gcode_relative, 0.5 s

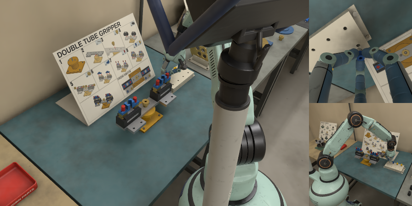R 423 -350 69, 22 11 -97, 85 46 24, 9, tips 0 -12 146, 11 5 146, -12 6 146. Base. Camera -125 570 889, 39 -61 -69, -79 -60 8

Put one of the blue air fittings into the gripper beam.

G91 G1 X-64.2 Y35.1 Z67.6 A-0.1 B1.2 C-10.7 S0.0
M100 (index) -0.5 1.0 0.5
